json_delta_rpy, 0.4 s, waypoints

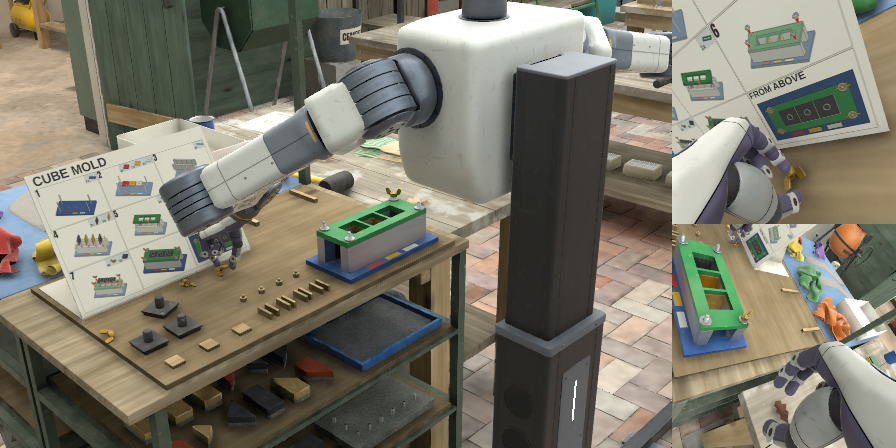R 397 -376 203, 0 0 -100, 74 67 0, 35, tips 15 22 125, 24 71 125, 6 72 125, -10 40 66, -22 39 60. L 571 202 41, 1 0 -100, -88 -47 -1, 11, tips 15 -28 124, 15 -64 125, 7 -44 74, -10 -40 66, -21 -39 59. Base. Camera -837 1092 861, 69 -59 -41, -67 -75 -4

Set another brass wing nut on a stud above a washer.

{"right": {"position": {"x": 0.5, "y": 0.4, "z": 0.0}, "thumb": {"thumb_x": -0.1, "thumb_y": 0.1, "thumb_z": 0.0}, "index": {"index_x": 0.0, "index_y": -0.1, "index_z": 0.0}, "ring": {"ring_x": 0.0, "ring_y": 0.0, "ring_z": -0.4}, "little": {"little_x": 0.2, "little_y": -0.1, "little_z": 0.0}}, "left": {"position": {"x": 13.1, "y": 7.3, "z": -5.7}, "rotation": {"roll": 0.0, "pitch": 0.3, "yaw": 0.0}, "grip": 0.12, "thumb": {"thumb_x": -0.2, "thumb_y": 0.3, "thumb_z": 0.0}, "index": {"index_x": -0.5, "index_y": -1.6, "index_z": 0.2}, "middle": {"middle_x": -0.1, "middle_y": -0.2, "middle_z": -0.4}, "ring": {"ring_x": -0.1, "ring_y": -0.1, "ring_z": -0.1}, "little": {"little_x": 0.3, "little_y": 0.0, "little_z": 0.2}}, "base": {"forward": 0.0, "left": -0.1, "turn_left": 0.0}}
